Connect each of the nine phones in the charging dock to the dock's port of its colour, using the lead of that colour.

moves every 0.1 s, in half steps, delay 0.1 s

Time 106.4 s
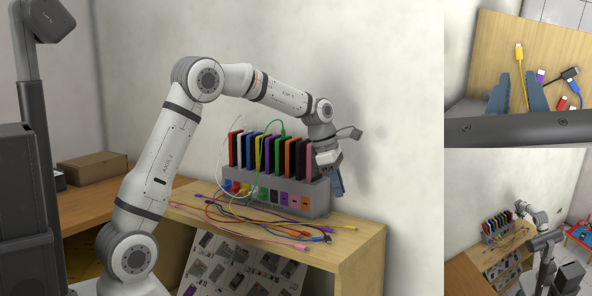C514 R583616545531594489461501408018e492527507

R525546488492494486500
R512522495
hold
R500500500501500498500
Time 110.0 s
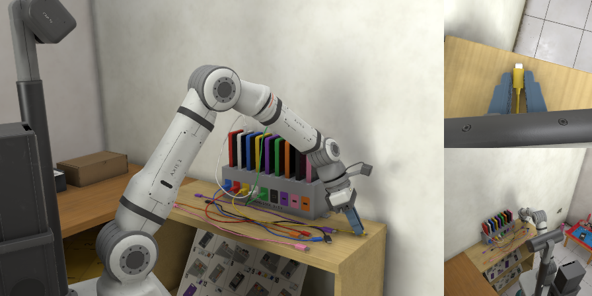C514 R592633535540591484464500407014e500531508

hold
R500500500501500498500
hold
hold
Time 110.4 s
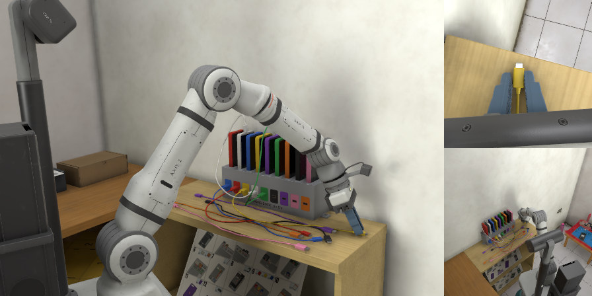C514 R592634535540590485464500407014e500531508

hold
R500498500494502485500
R500498500487502470500
R499498502485500462500
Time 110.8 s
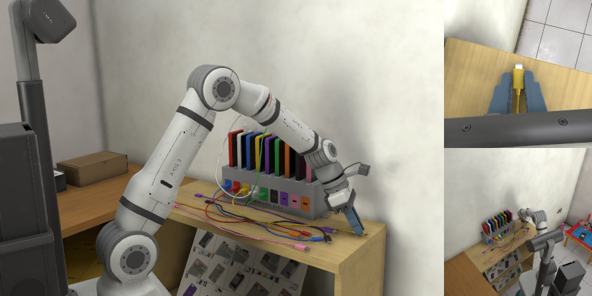C514 R592633535548585481463500407014e498530509

R502498501485500462500
R503498499486500463500
R502500501486500463500
R502500501491500475500
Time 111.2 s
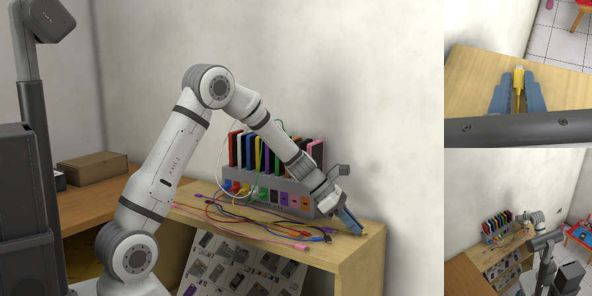C514 R592633535566570474463500407014e496530512

hold
hold
hold
R501502498500500500485
hold
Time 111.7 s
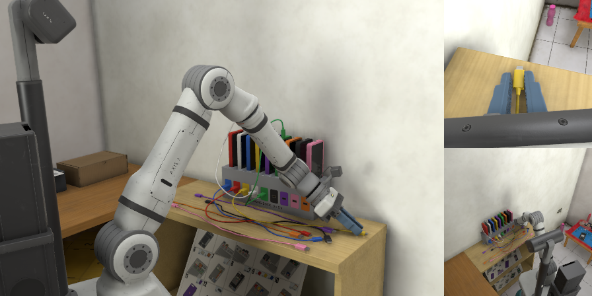C514 R592633535571564472463500407014e496531514

hold
hold
hold
hold
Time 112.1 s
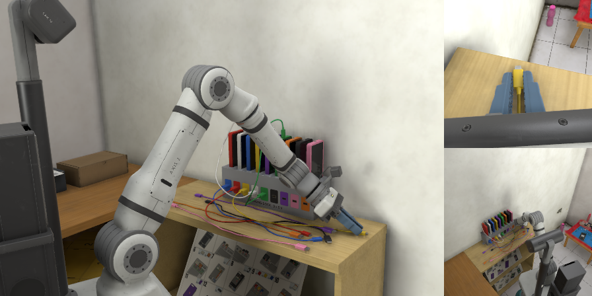C514 R592633535572564471463500407011e496531514

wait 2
R497488496501498503500
R490472490501498507500
R466460470503498515500
R438460452504498525500
R415462439509498533500
